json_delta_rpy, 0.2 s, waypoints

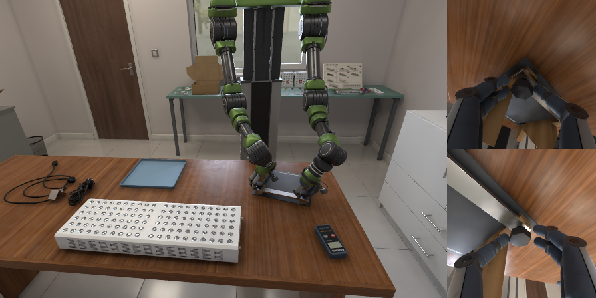R 499 -68 55, -26 -16 -95, 52 -85 1, 39, tips 0 -29 145, 12 28 147, -12 28 146. L 572 120 52, -35 3 -94, 35 -92 -16, 40, tips 0 29 145, 12 -28 147, -12 -28 147. Base. Camera 1424 -205 704, -89 -2 -45, -1 100 -3

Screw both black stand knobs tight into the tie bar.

{"right": {"position": {"x": 0.0, "y": 2.0, "z": 2.0}, "rotation": {"roll": 0.1, "pitch": 0.3, "yaw": 13.5}, "grip": 0.30, "thumb": {"thumb_x": 0.0, "thumb_y": -1.3, "thumb_z": -0.6}, "index": {"index_x": 0.0, "index_y": -0.7, "index_z": -0.8}, "middle": {"middle_x": 0.0, "middle_y": -0.7, "middle_z": -0.4}}, "left": {"position": {"x": 0.0, "y": 0.0, "z": 2.0}, "rotation": {"roll": 0.0, "pitch": 0.1, "yaw": 13.5}, "thumb": {"thumb_x": 0.0, "thumb_y": 0.0, "thumb_z": -0.1}, "index": {"index_x": 0.0, "index_y": 0.3, "index_z": 0.0}, "middle": {"middle_x": 0.0, "middle_y": -1.1, "middle_z": 0.0}}, "base": {"forward": -0.2, "left": -0.5, "turn_left": 0.0}}
